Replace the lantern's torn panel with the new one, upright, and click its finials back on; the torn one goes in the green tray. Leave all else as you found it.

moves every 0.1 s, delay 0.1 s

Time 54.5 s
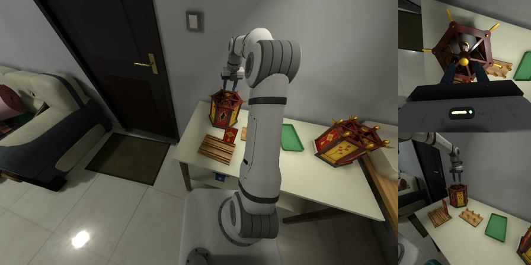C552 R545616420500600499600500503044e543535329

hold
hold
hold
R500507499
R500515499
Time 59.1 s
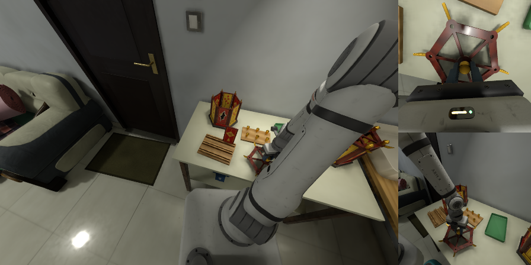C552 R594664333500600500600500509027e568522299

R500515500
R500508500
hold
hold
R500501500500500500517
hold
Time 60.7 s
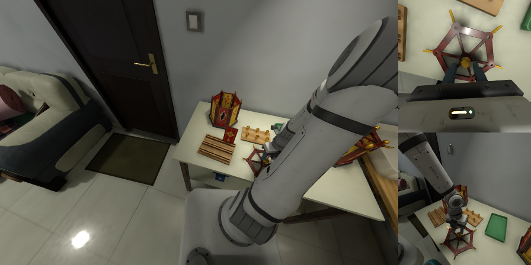C552 R593660334500600500599500511035e566520298

R480469525500485500500
R477465529500483500500
R475462532500482500500
R474462532500482500500
R474463532500482501500
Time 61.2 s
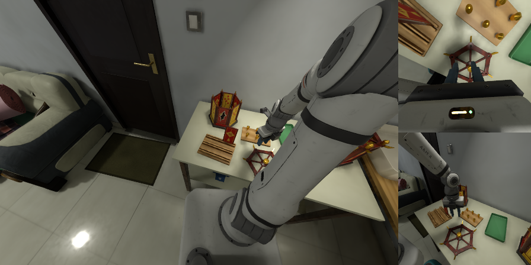C552 R582642348501600500592499539030e555516291

R475464532500482501500
R475468532500482501500
R474473532500481500500
R473477534500481500500
R471481537500482500500
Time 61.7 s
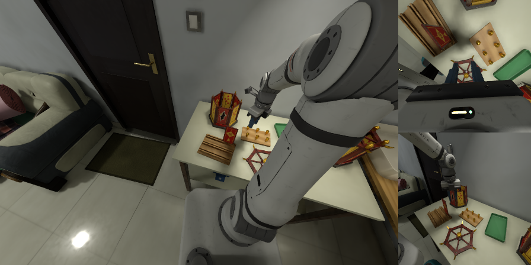C552 R568625365500600500574500567030e548515289

R469485541500483501500
R467490543501482501500
R466494543501482500500
R465498543500482500500
R467500541500483500500
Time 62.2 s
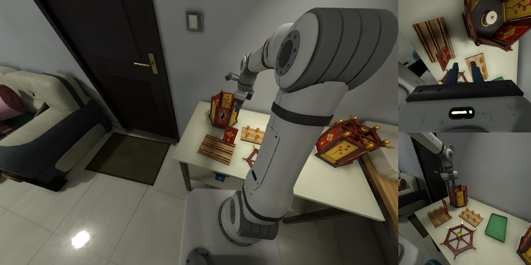C552 R552619386501600500549500587030e545518301

R471501537500484501500
R478501527501488501500
R486503517501493500500
R494507509501497500500
R497514504
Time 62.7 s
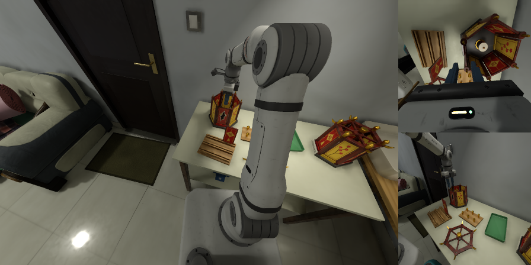C552 R540621401500600500529500596030e541525314

R499514502
hold
hold
hold
R500508499
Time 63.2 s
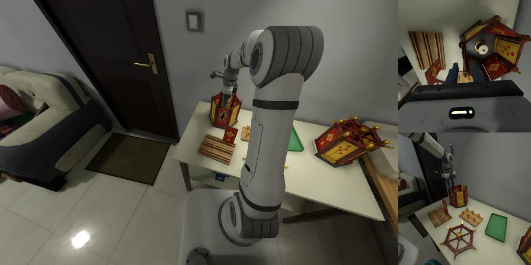C552 R539625402500600500529500596030e540526317

R499516499
R499522499
R499522499
R500520499
R500515499
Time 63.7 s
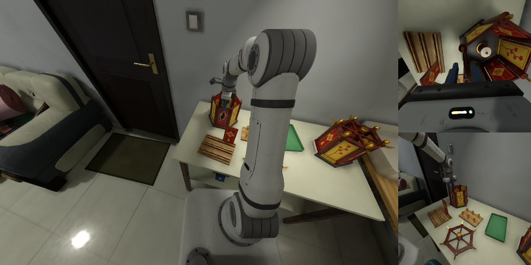C552 R539634401500600500529500596030e540528320

R500508499
hold
hold
R500499500500500500470
hold
hold
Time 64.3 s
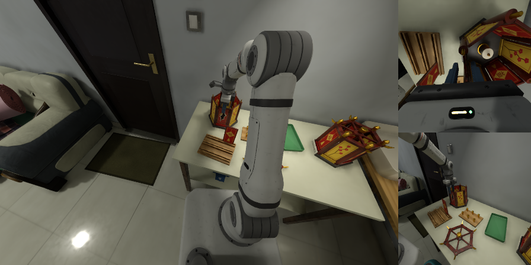C552 R539637401500600500529500596029e540529321

R500500500
hold
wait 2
R500500500
R500499500
R500491500
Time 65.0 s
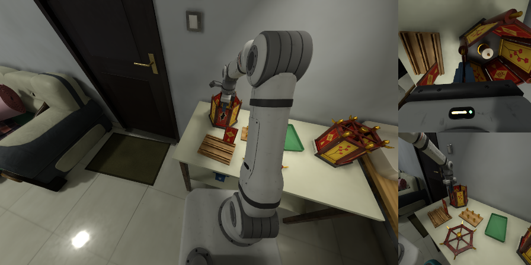C552 R539637401500600500529500596004e540529321

R500483499
R499483495
R497489489
R494495481
R493498476
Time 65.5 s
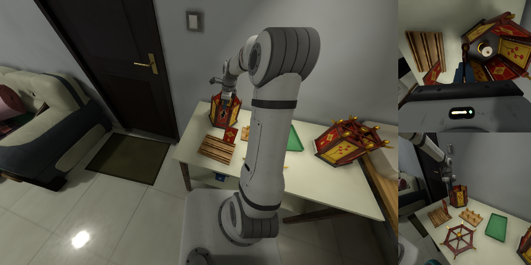C552 R539631399500600500529500596004e540527317

R498499475499499500500
R506499478
R521499479498499501500
R535498476496498501500
R544497473495497501500
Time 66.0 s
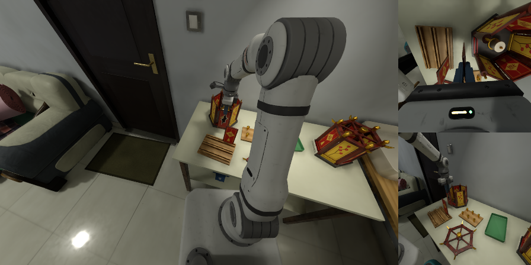C552 R541630387500600499528501596004e541522309

R548497471495497500500
R550497470495497500500
R551497471495497500500
R552497475495497500500
R553498478495497500500
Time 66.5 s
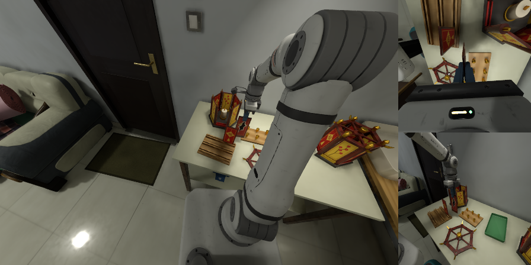C552 R565629373498600491523510597004e549519302

R555498482495497501500
R556498486495497501500
R557498491495497500500
R558498495495497500500
R558499499495497500500
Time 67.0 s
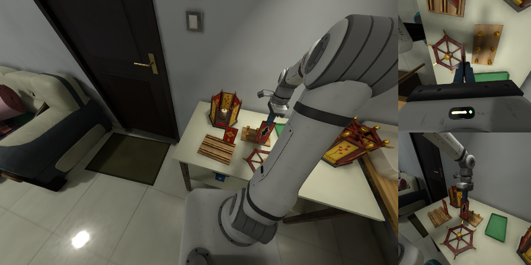C552 R593628364497598482517518597004e560521303

R558499503495496500500
R557499507495496500500
R557499508495497500500
R556500509495497500500
R554500508496497500500
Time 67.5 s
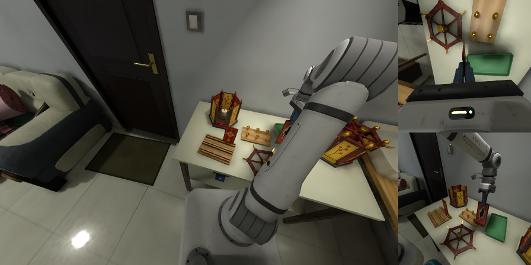C552 R623627366497596473511527596004e576531313

R544502507497498500500
R533504505497498500500
R519509503
R508514501
R502510500
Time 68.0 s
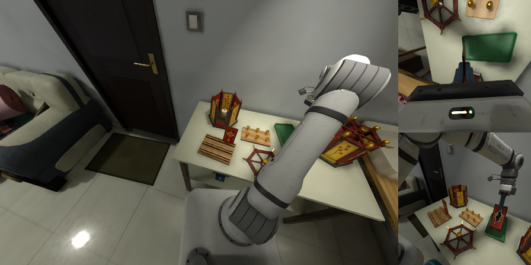C552 R644629369497594467507533594004e588543321

R500504500
hold
hold
R499507498500501500500
R499514495
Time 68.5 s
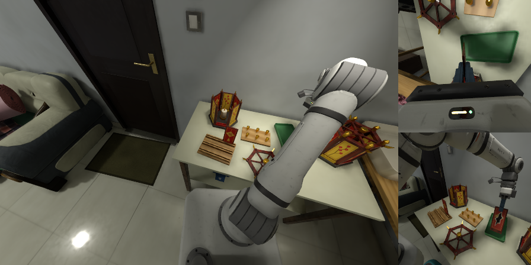C552 R644632369498595468507533594004e589544321

R500519494500501500500
R500518494
R499515495
R499511496500500500540
R500505498500500500540
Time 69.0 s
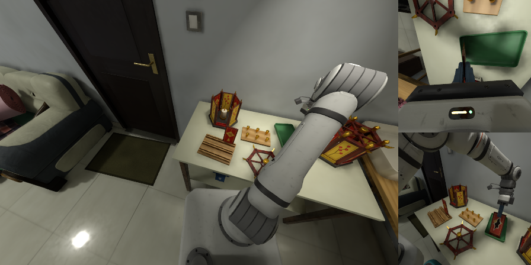C552 R644641366497595467508533594004e590545322

R500502499500500500540
R500500499500500500533
hold
R500499500
hold
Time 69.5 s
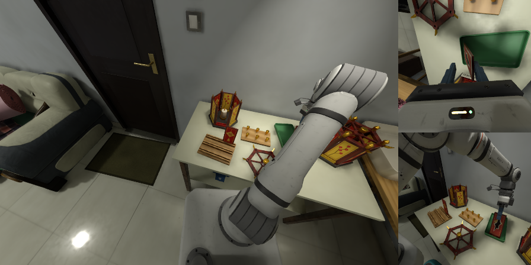C552 R644642366497594467508533594047e591546322

hold
R500501501
R501507509
R502515518
R502524526
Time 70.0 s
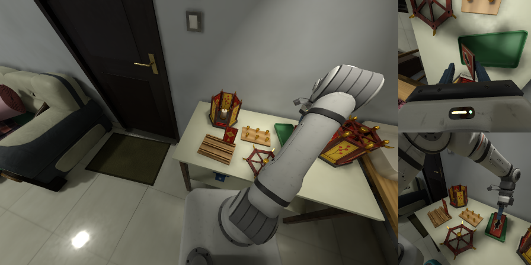C552 R644644369497595467508533594048e591547323

R503529529
R503532527
R502533524
R501530518
R501526513
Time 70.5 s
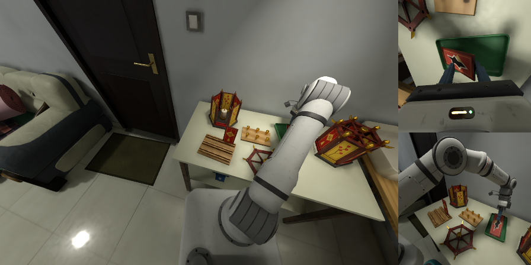C552 R645659382497594467508533594048e595562333

R502523509
R501521508
R501515507
R500508508
R501502508
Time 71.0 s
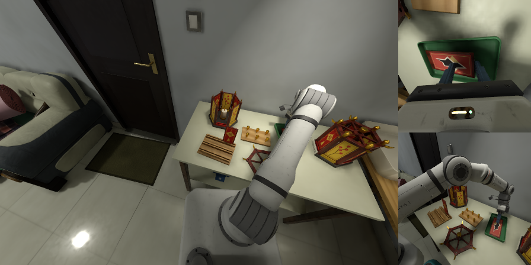C552 R646670386497594467508533594048e597573338

R501500507
R501499504
hold
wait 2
R500500500
hold
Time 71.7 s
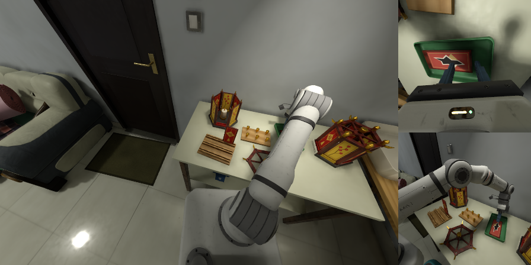C552 R646670389497594467508533594048e597576340

hold
R500498500
R500488499
R499476499
R495467498
R489466498501500500490
R479471495502502500500
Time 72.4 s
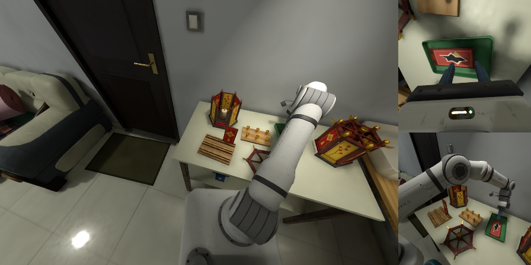C552 R645662389497595467508533594048e596571338

R468477492503504499500
R457481490504505499500
R449482489505505499500
R447482487505505499500
R447481487505505499500
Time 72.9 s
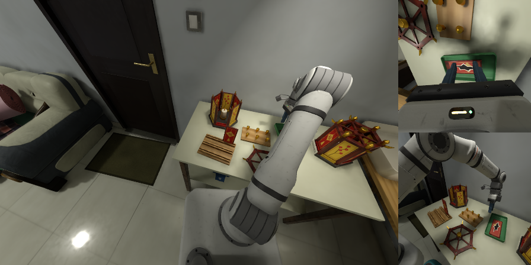C552 R628650385497596474515527595038e584550331

R448481487505505499500
R448482487504505499500
R447482488504505500500
R447482488505505500500
R448481488505505499500
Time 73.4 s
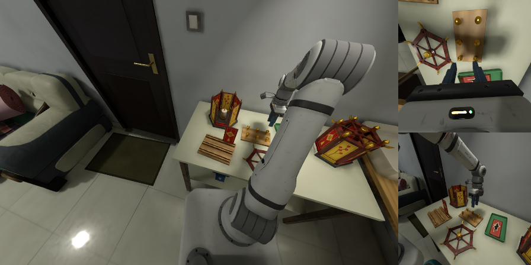C552 R600640378497598482524518595038e567531318

R448481487505505499500
R448482488504505499500
R448482487504505500500
R448482488505505500500
R448481487505505499500
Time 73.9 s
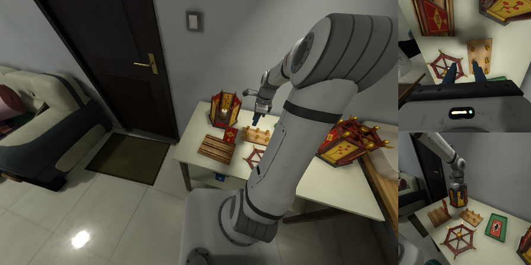C552 R573631371499600491533509594038e552520302

R449482488504504499500
R453484489504504500500
R465490492503504500500
R477497494502502500500
R488507498501501500500
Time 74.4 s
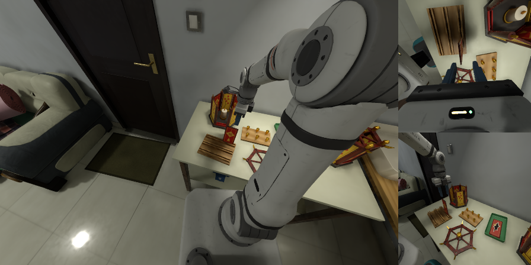C552 R549623365500600499541501591038e543514287

R495513499
R498510500
R500504500
hold
hold
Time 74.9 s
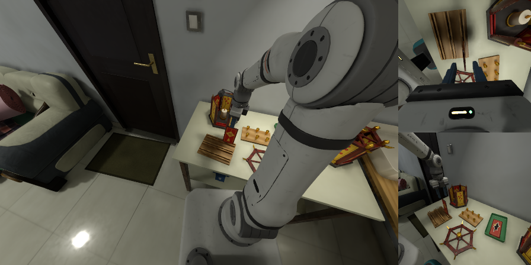C552 R546626365500600500541500591038e542514288

hold
hold
R500508500
R500516500
R500521499
R500521499
